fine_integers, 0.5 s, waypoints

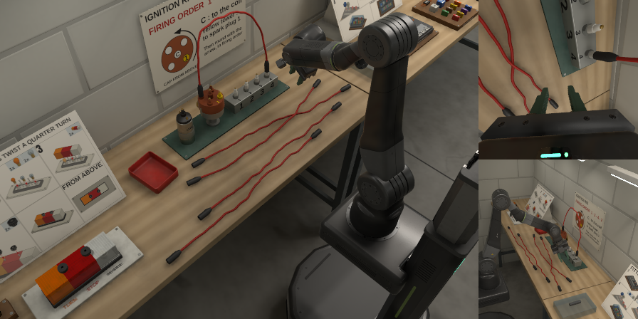R 541 -165 100, 32 -19 -93, 91 -19 36, 38. Base. Camera -219 813 1118, 47 -43 -77, -70 -72 -3
54053,-16509,10011,21735,17250,1950,3821,0,0,0

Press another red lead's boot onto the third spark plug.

52017,-25693,6254,17697,21983,-3429,3821,5,-5,-4
